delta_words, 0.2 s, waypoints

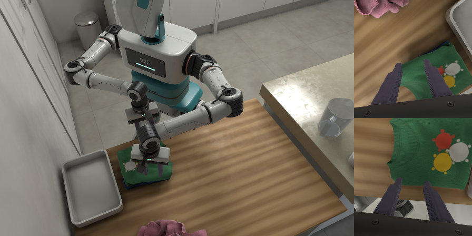R -155 1020 727, 4 100 -8, -94 1 -34, 46. L -112 980 521, -3 100 4, -99 -3 12, 46. Base. Camera 1952, -2 78 63, 100 2 0

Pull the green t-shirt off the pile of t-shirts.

R right 1 down 1 tipaway 0 L right 0 tipaway 0 B500500500
